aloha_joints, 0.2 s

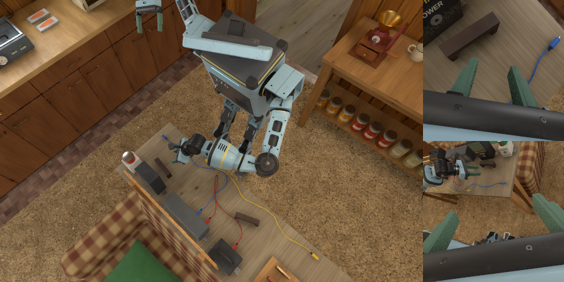R joints 88 122 -20 123 -31 79 12, 229 -369 447, 58 48 -66, 35 -88 -33, 110. L joints 91 30 -80 103 -113 59 18, 520 9 83, 33 -50 -80, -83 -56 1, 46. Torso joints 481. Base. Camera 765 553 1308, -31 -34 -89, -67 74 -5
[1.586, 0.528, -1.405, 1.804, -1.969, 1.038, 0.315, 0.42, 1.533, 2.133, -0.343, 2.143, -0.549, 1.373, 0.210, 1.00, 0.481, 0.000, 0.000, 0.000]

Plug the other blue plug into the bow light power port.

[1.585, 0.426, -1.411, 1.743, -1.898, 1.022, 0.170, 0.43, 1.534, 2.133, -0.344, 2.143, -0.549, 1.373, 0.210, 1.00, 0.481, 0.000, 0.000, 0.000]
